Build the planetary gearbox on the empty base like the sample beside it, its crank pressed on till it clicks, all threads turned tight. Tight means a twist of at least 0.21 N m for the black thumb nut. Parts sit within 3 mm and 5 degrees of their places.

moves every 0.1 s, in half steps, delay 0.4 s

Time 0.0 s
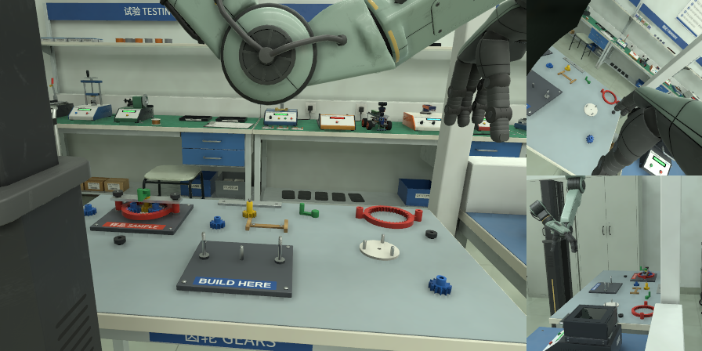C517 R580518384500600500508500600115t519487648i527625649m505626650r484626645e505498360

hold
Rm500498500
Ri497500500m500477498r500488501
Ri495500500m501448482r500451492
Ri493500499m502435455r502430465
Rm502452449r503439437
Rm502478463r504470444
Rm501495485
Rm501498492r500500491
Ri499500500m500500494r500500497
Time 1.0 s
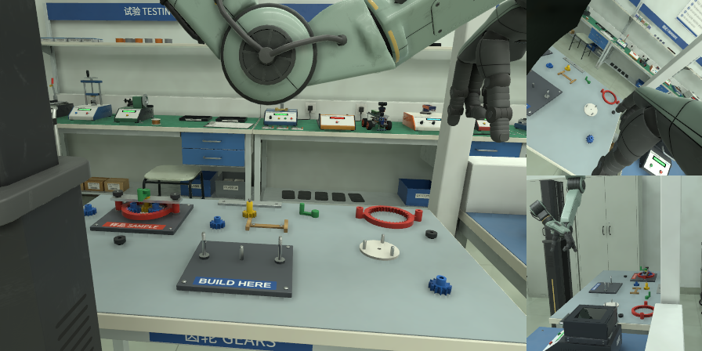C517 R580518384500600500508500600083t519487648i521622650m507558610r485555612e505498360

R498496504500504500500t500503501i500497500
R498492508500508500500t500507501i500494500
R495506524500522500500t500510501i500491500
R490532542500540500500t500511501i500491500
R488556556500554500500t500511500i500495500
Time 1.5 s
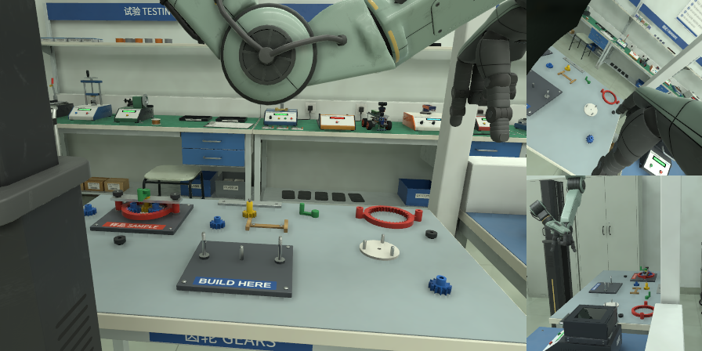C517 R580518384500600500510500600079t520487648i519620650m508553590r487548580e505498360

R486568564500562500500t500504500i500496500
R485576566501564498500t500503500
R487578567499564497500t500499500i499500500
R488578565499564497500t500513500i501487500m500500498r500500498
R487576563499562497500t500500499i500499500m500499500r499500500
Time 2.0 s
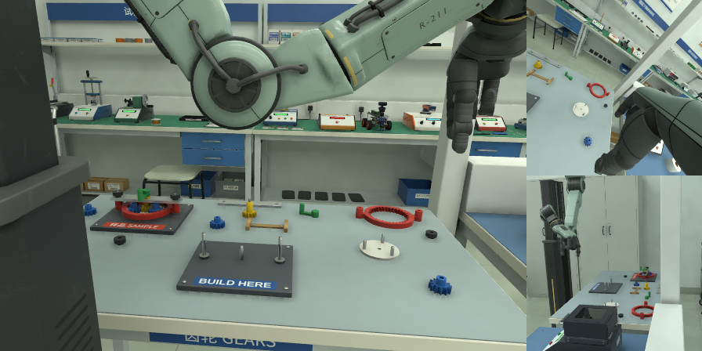C517 R578528396499600500548501588058t520503649i520608650m508553590r487548580e491508366

R487572558501558498500t500499500i501500500m500500501r500500501
R488568556501554498500t500496500i500506500m500500501
R490568553499552497500i500503500
R491566551499550497500
R491562549499546497500
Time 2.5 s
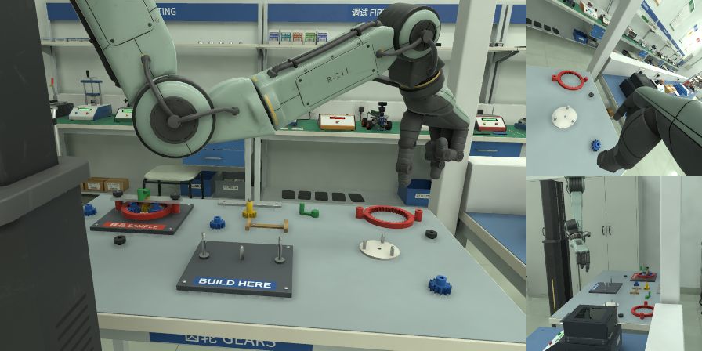C517 R575549413499600500589501546053t520506649i520604650m508552589r486548579e472517375

R491562549499546497500
R491564549501546498500
R490564548500546500500
R490562547500544500500
R492560543501542498500
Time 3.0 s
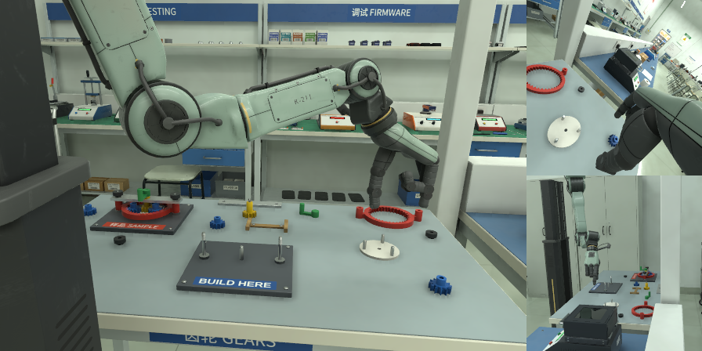C517 R573567427500600500600500501055t520505649i520607650m508552590r487548580e467518382

R493556537500536500500
R494542526500524500500
R497528514500514500500
R498516504
R499506502500502500500
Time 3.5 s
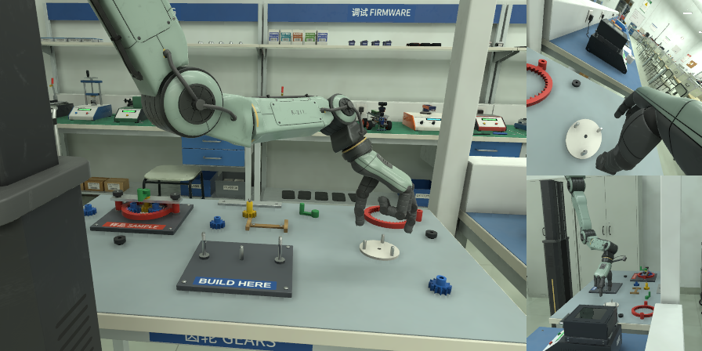C517 R571585440500600500592500461055t520505649i520607650m508552590r487548580e475512395

hold
hold
R502514501502502501500
R503528499502504501500
R503534499501504498500
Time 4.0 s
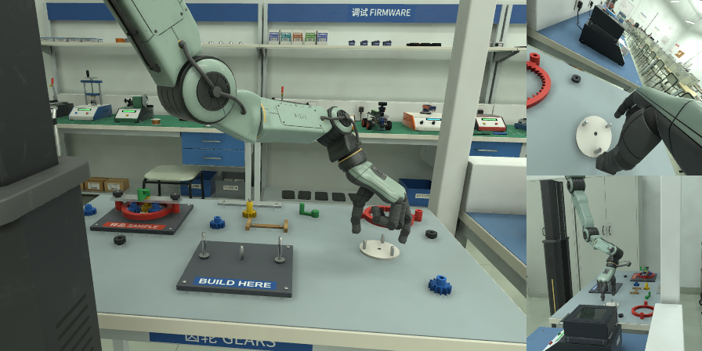C517 R571589442500600500589500455055t520505649i520607650m508552590r487548580e477509399

R502532501
R500522500t500504500i500497500
R500510500
R500502500i500497500
Rt500503500i500496500
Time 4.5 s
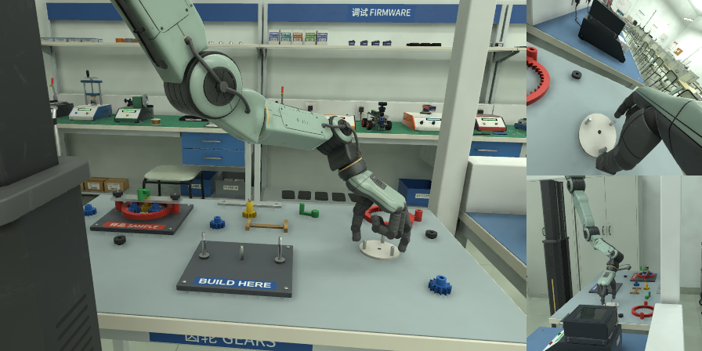C517 R571596442500600500588500453055t520505649i520607650m508552590r487548580e480507401

Rt500503500
Rt500503500i500496500
Rt500503500i500496500
Rt500504500
Ri500496500
Rt500501500i500498500r500500499
Rt500505500i500494500m500500497r500501497
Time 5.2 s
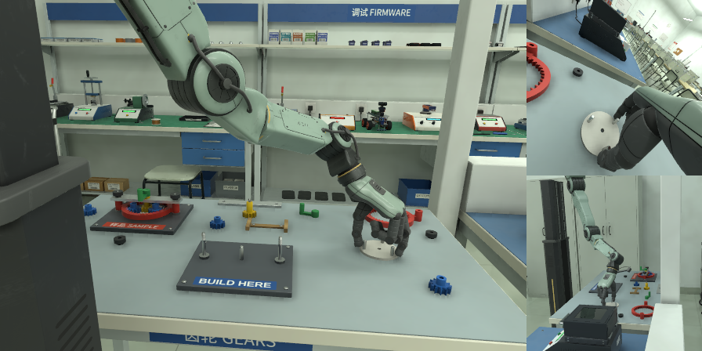C517 R571597442500600500588500453045t520511649i520599650m508552590r487548580e481507402

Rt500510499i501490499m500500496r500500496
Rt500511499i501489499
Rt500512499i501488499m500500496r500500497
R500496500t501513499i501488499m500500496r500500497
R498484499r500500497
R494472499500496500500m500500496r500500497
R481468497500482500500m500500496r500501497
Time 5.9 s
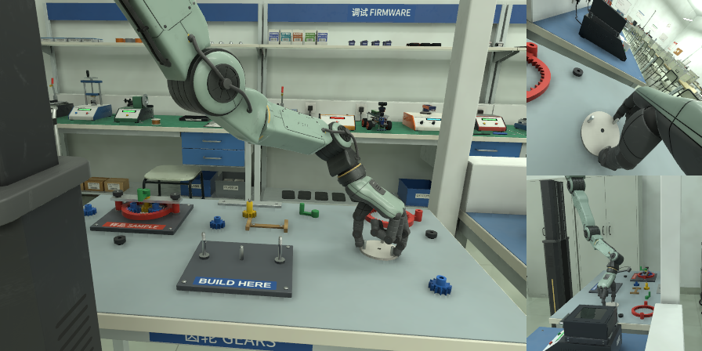C517 R571597442500600500588500453043t519513649i520597650m508553585r487548576e481507402

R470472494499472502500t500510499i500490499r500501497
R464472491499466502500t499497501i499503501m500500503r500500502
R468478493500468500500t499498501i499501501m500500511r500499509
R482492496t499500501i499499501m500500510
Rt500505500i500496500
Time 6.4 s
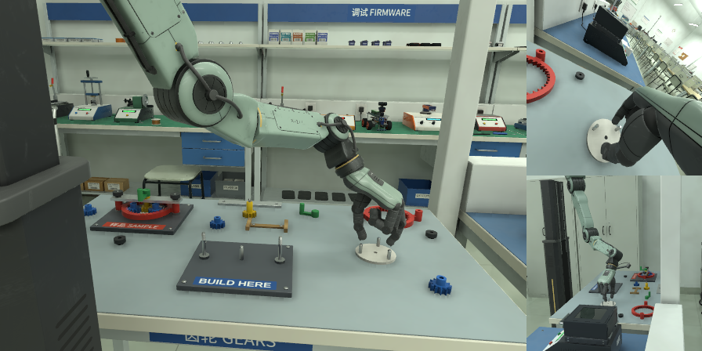C517 R567591441500600500593500463023t521526648i521585649m508553579r487549571e473513395

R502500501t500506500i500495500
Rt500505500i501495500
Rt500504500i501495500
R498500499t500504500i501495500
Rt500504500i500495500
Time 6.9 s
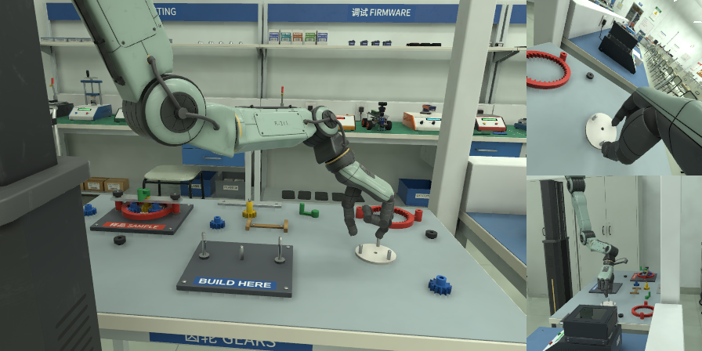C517 R563588441500600500597500477020t520529649i520583650m508552589r487548580e467516390

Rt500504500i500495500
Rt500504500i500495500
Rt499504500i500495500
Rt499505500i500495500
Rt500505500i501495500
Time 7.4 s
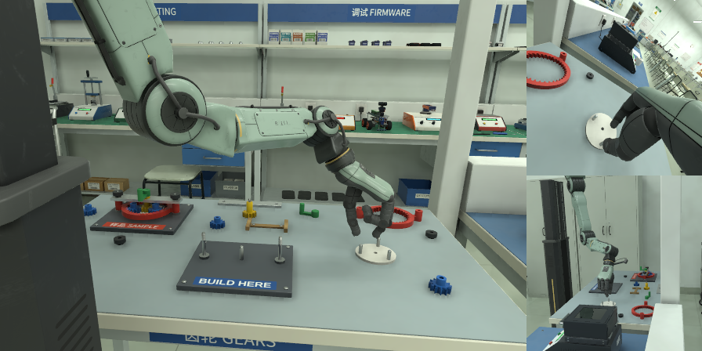C517 R563588441500600500597500477010t520535649i521575650m508552589r487548580e467516390

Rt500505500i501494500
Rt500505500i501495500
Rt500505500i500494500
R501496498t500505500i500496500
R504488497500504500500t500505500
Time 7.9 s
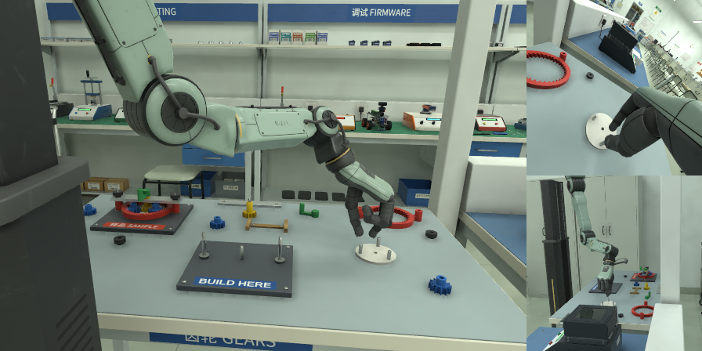C517 R563588441500600500597500477000t519541649i522568651m508553589r487548580e467516390

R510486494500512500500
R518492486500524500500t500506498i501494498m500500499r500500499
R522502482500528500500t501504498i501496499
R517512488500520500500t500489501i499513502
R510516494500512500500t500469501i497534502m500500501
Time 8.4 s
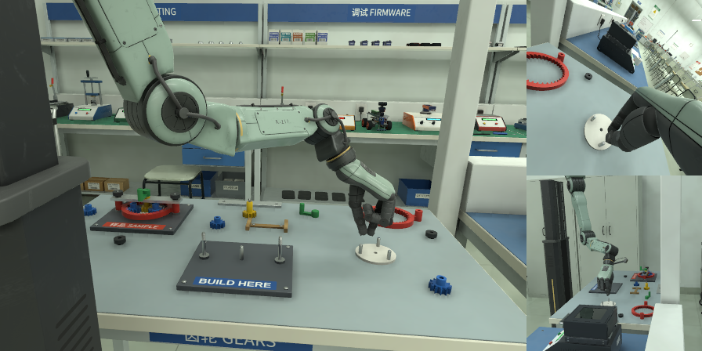C517 R564586440500600500596500473000t519547649i522563650m508553589r487548580e468516390

R504510497t500461500i497539501r500500501
R500506500i498534497
Rt500484498
hold
hold
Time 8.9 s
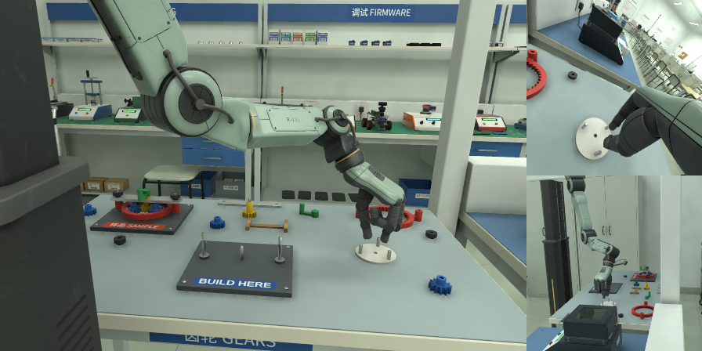C517 R568588437500600501590500457030t519521650i520588653m508553589r487548579e472513393

hold
hold
R498502499
R498516499
R498530499
R500534500498500499500
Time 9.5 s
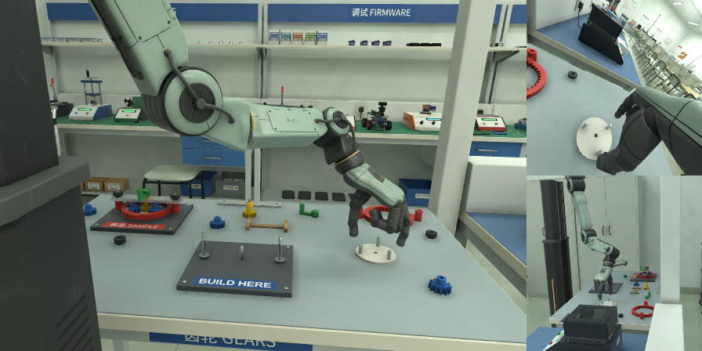C517 R568589437500600500590500457055t519506649i519607650m508553590r487548580e472513393

R502532501t500504500i500497500
R500522500t500507500i500494500
R498510499i500494500
Rt500505500i500494500
Rt500505500i500494500
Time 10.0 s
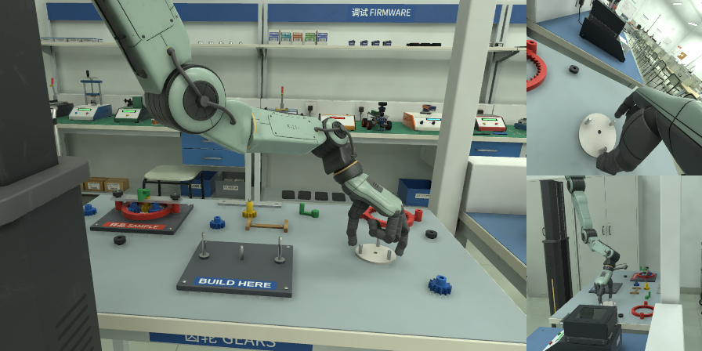C517 R568596437500600500590500457054t519506648i519606650m508553590r487548580e474512395

Ri500494500
Rt500503500i500497500r500500499
Rt501507500i501493500m500500497r500500497
Rt501512500i501489500m500500496r500500496
hold
Rt500513499i501488499m500500496r500500496
Rm500500496
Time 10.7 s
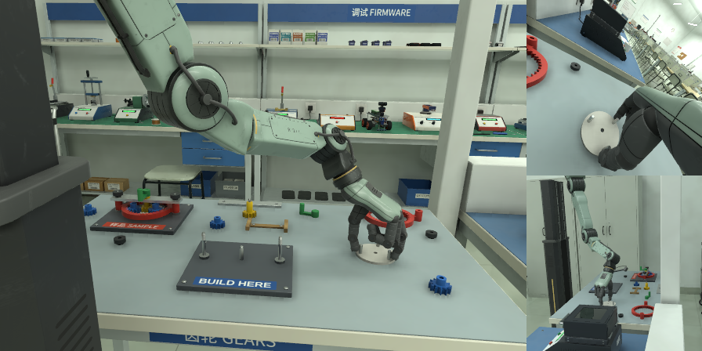C517 R568597437500600500590500457044t519512649i519599650m508553590r487548579e474512395

Rm500500496r500500497
Rm500500496r500501497
hold
R500498500m500500496r500501497
R500484500
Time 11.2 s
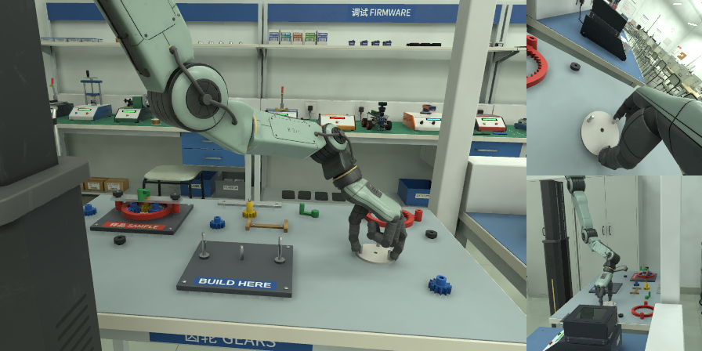C517 R568597437500600500590500457042t519514649i519598650m508553583r487548574e474512395

R496470500500496500500t501512499m500501497r500501497
R483462498500482500500
R469462496500470500500
R459460493500460500500m500501499r499502499
R450462493500450500500
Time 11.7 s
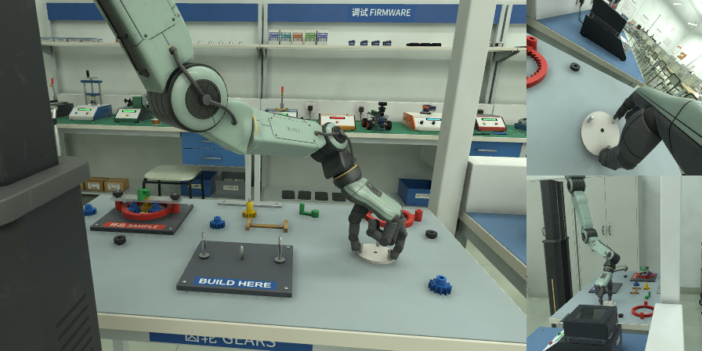C517 R568595437500600500591500458042t519514649i519598650m508553578r487550570e473513394

R445468493500444500500
R441472493502442501500
R441474493502442501500
R443478494500442500500
R443482494499440502500
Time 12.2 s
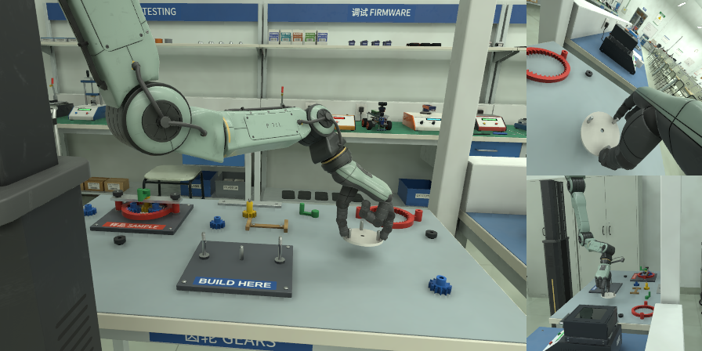C517 R557584436501600499600499493043t519514649i519598650m508554576r486552567e456521380

R441484493501440503500
R442484491502442501500
R441486493502442501500
R441488493501440503500
R439490492501438503500
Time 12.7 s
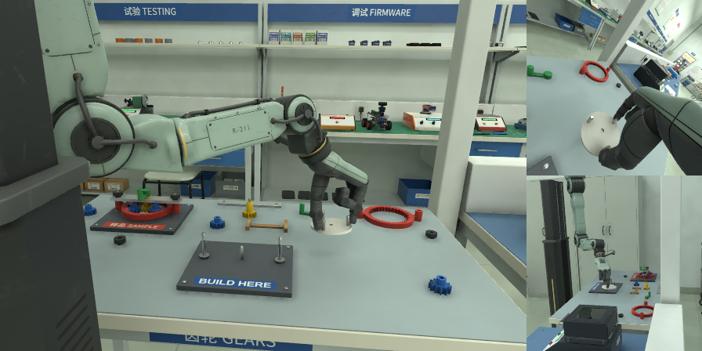C517 R541578434501600499588500547043t519514649i519598650m508555576r486552567e443523369

R438492494499436502500
R436494493499436502500
R436496493501436503500
R435500492500434504500
R435504492498434504500
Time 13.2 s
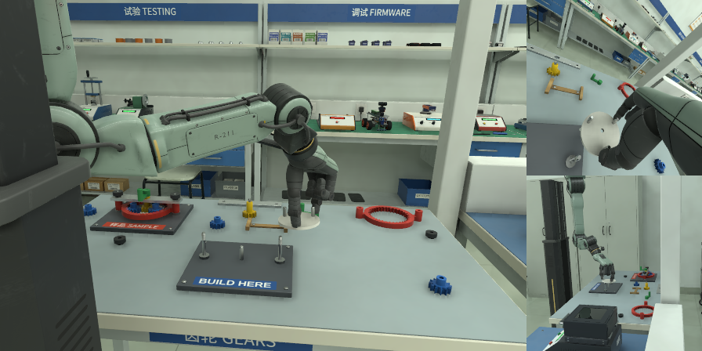C517 R524574433501600500548499588043t519514649i519598650m508555576r486552567e436523365

R439512492499438502500
R444524492501442503500
R453532495500452504500
R472532498498472504500
R489528499499488502500
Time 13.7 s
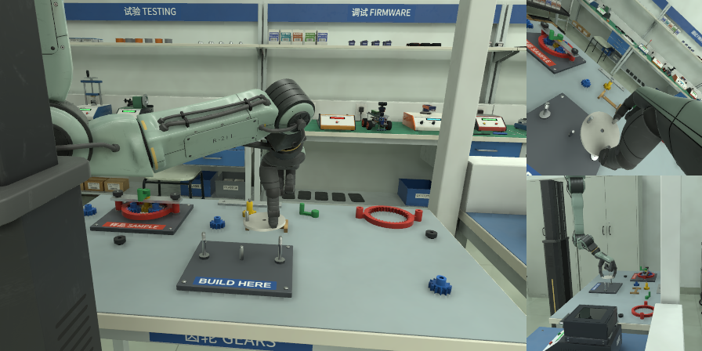C517 R506574431502600500488500599043t519514649i519598650m508555576r486552567e436523365

R498520499
R500512500
R498506499
R498504499
R500502500
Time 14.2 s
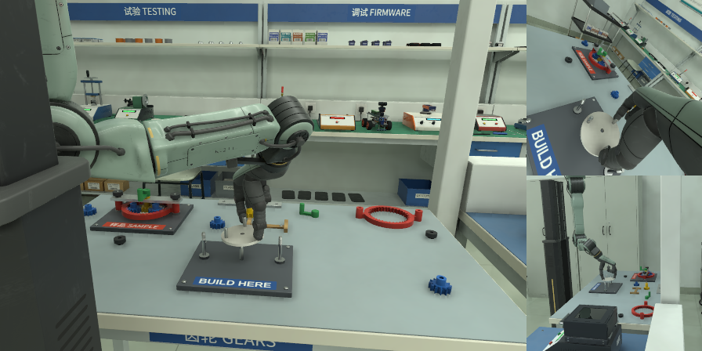C517 R498581430501600501459500591043t519514649i519598650m508555576r486552567e438523366

hold
hold
hold
R500504500499500502500
R500508500498500504500
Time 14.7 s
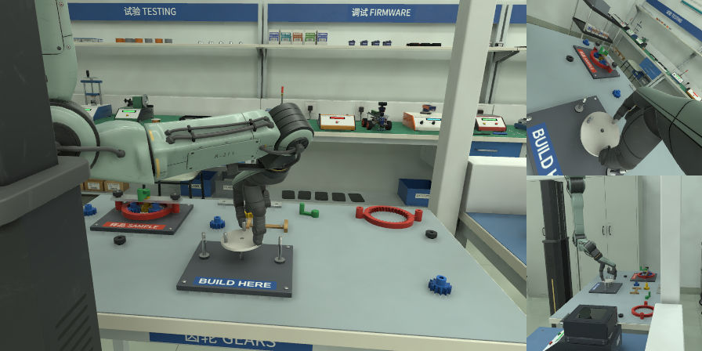C517 R497583430500600500459500591043t519514649i519598650m508555576r486552567e438523366

R503508499496502505500
R503508499496502505500
R502506501
R500506500
R500508500
R498510499
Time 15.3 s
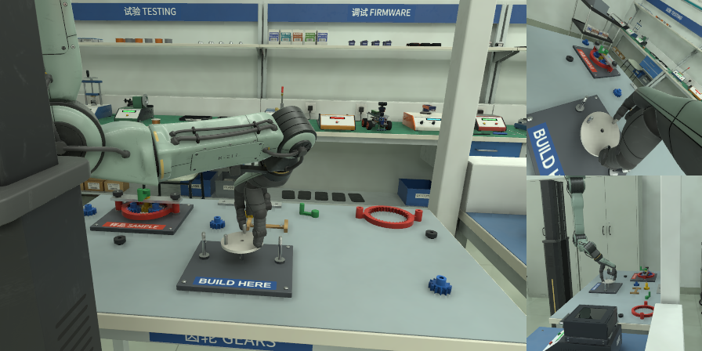C517 R498585430497600498460501592043t519514649i519598650m508555576r486552567e440523367

R500508500
hold
hold
R500500500
hold
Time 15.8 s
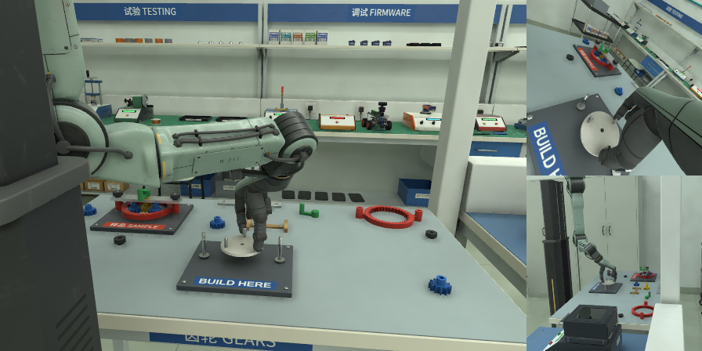C517 R498587430497600498460501592043t519514649i519598650m508555576r486552567e440523367

hold
R500508500
R500518500
R500524500
R500524500
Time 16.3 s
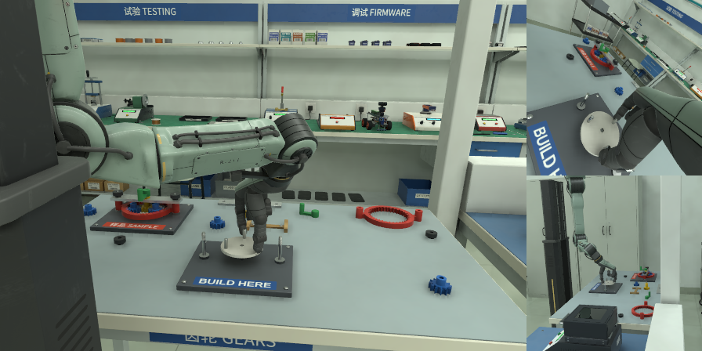C517 R498587430497600498460501592043t519514649i519598650m508555576r486552567e440523367

R500518500
R500512500
R500506500
R500504500
hold
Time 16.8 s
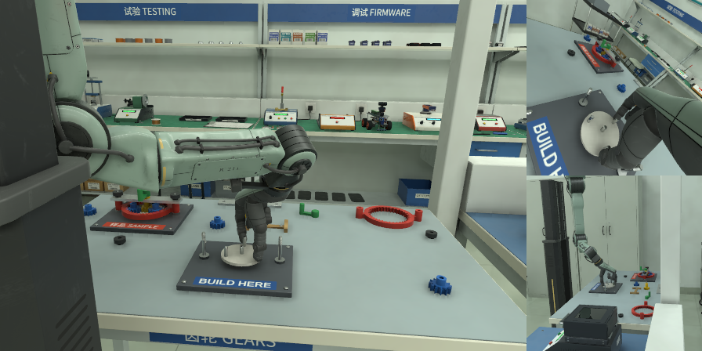C517 R498593430497600498460501592043t519514649i519598650m508555576r486552567e440523367

hold
hold
Rt501506500i501494500
Rt499500500i500499500
Rt500499500i500501500
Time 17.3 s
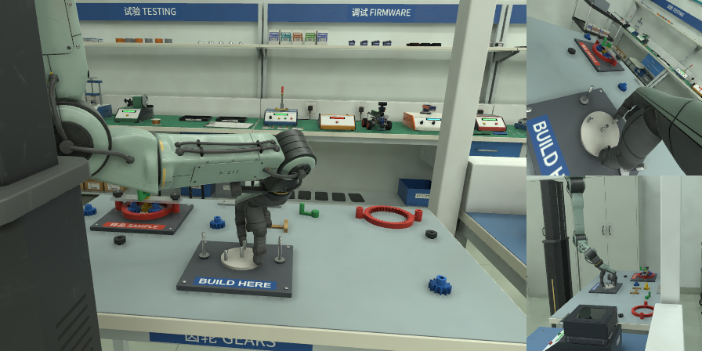C517 R498594430497600498460501592043t519514649i519598650m508555576r486552567e441523367

hold
Rt500499500i500501500
Rt500499500i500501500
Rt500495500i500505500m500500501r500500501
Rt500496500m500499506r500498505
Rt500497500m500500507r500499506
